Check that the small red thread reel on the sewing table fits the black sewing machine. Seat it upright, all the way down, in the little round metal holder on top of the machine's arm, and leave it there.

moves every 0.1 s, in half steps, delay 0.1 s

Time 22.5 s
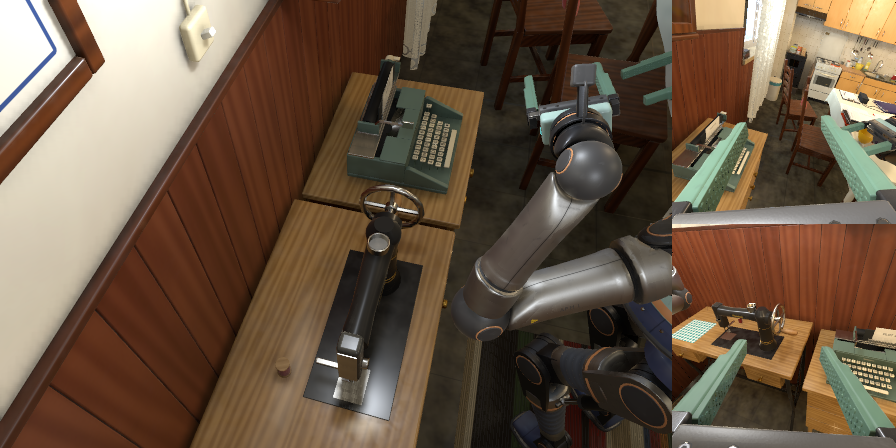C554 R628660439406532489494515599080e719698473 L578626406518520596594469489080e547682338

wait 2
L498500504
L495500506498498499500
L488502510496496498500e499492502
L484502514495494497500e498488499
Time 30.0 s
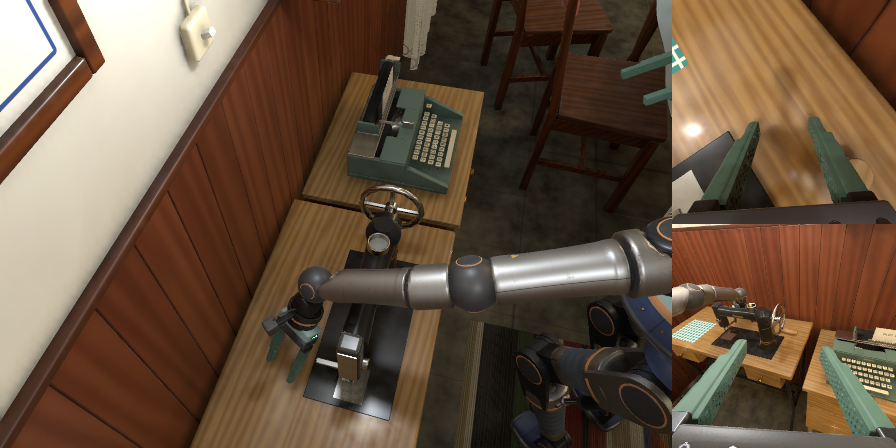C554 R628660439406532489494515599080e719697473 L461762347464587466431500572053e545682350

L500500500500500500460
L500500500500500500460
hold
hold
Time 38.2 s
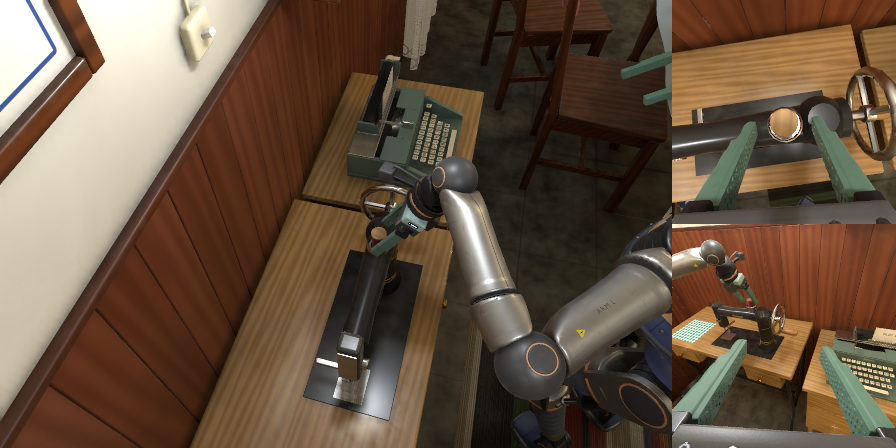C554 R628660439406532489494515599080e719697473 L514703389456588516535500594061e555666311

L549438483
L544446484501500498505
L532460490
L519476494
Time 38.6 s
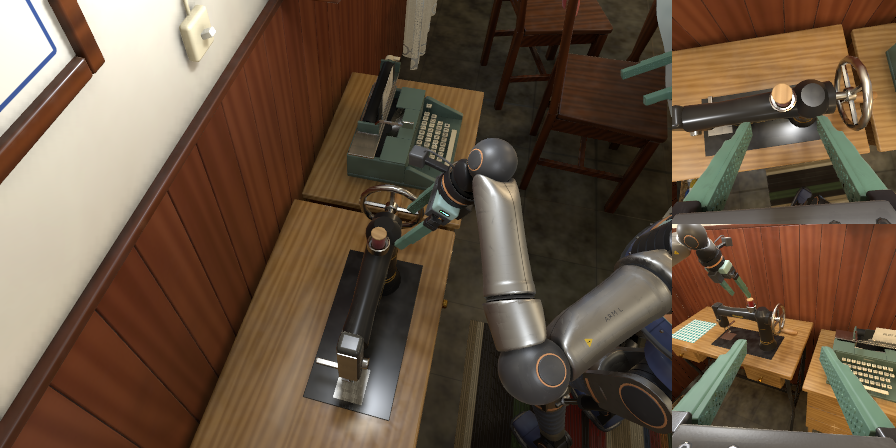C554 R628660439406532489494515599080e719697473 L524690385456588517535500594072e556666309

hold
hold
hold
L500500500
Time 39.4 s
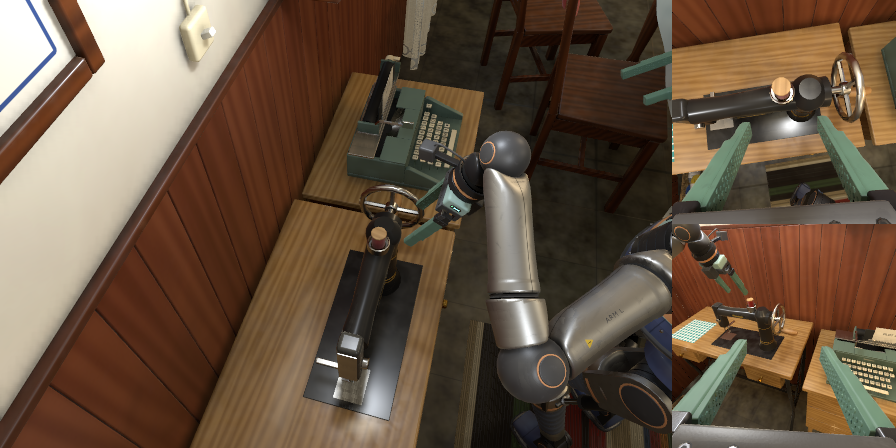C554 R628660439406532489494515599080e719697473 L527687384457588517535499594072e556666310

hold
hold
hold
hold
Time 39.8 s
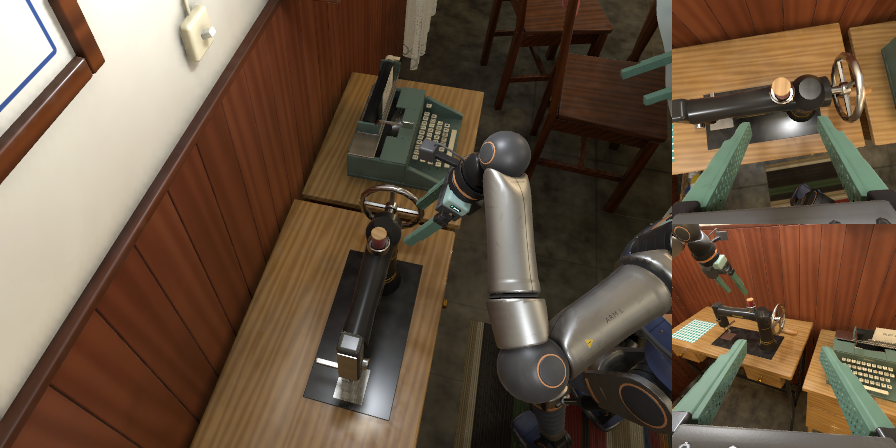C554 R628660439406532489494515599080e719697473 L527687384457588517535499594072e556666310

done
